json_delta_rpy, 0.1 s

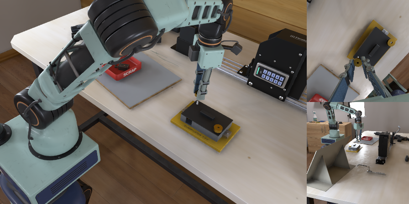R 438 -211 103, 0 1 -100, -63 -78 0, 24. Base. Camera -205 -543 697, 57 46 -68, 65 -76 4

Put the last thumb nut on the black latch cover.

{"arm": {"position": {"x": -0.2, "y": 0.0, "z": -3.7}, "rotation": {"roll": 0.0, "pitch": 0.0, "yaw": 0.4}, "grip": 0.00}}
